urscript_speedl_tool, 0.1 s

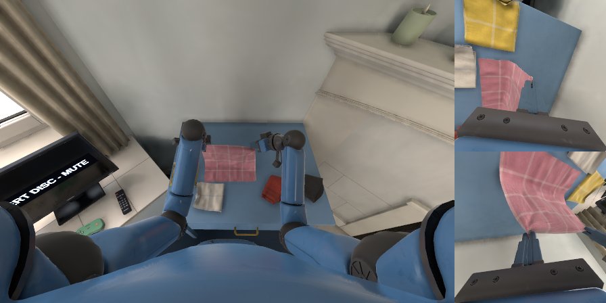R 121 631 459, -51 74 45, -81 -23 -53, 2. L -112 628 457, 0 92 40, 0 -40 92, 2. Base. Head 0 56. Camera 987, 0 83 56, 100 0 0

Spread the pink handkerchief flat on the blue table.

speedl(in_tool([-0.006, -0.055, 0.096, 0.07, 0.17, 0.24]), a=5) # right
rq_move(255) # right
speedl(in_tool([0.004, 0.033, 0.099, 0.18, 0.00, 0.00]), a=5) # left
rq_move(255) # left
set_base([0.000, 0.000, 0.00])
set_head([0.00, 0.00])
